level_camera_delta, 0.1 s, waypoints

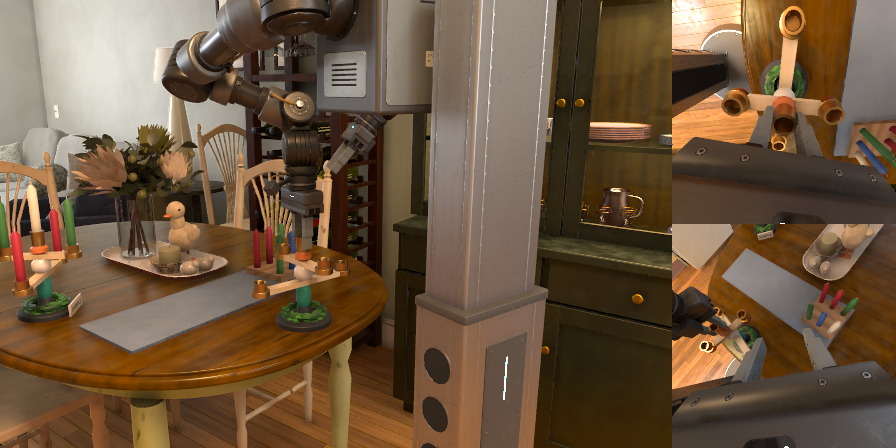R -7 198 1443, -63 77 -11, -18 0 98, 53. L -75 337 1229, 0 100 0, -54 0 84, 29. Base. Camera 525, 0 23 97, 100 0 0

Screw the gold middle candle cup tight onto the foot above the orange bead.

R501499500500499500500 L500500500500562500489 B500500500
